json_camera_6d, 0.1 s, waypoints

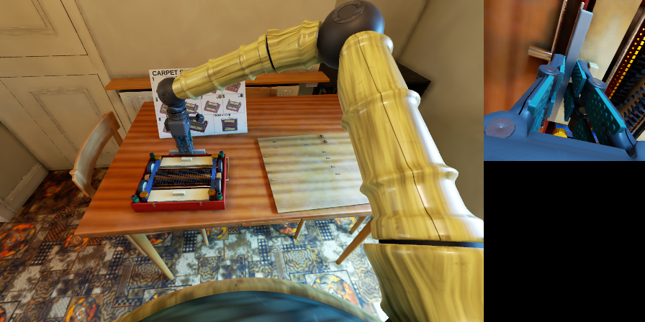R -217 -48 786, -1 71 71, 4 71 -71, 11. Base. Head -8 44. Camera 1375, 0 -71 -70
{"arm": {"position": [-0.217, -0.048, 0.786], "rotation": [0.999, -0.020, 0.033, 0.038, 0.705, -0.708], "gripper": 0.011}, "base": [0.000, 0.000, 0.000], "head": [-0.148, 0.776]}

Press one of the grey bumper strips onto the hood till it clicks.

{"arm": {"position": [-0.217, -0.044, 0.791], "rotation": [0.999, -0.013, 0.040, 0.038, 0.701, -0.712], "gripper": 0.000}, "base": [0.000, 0.000, -0.001], "head": [-0.151, 0.776]}
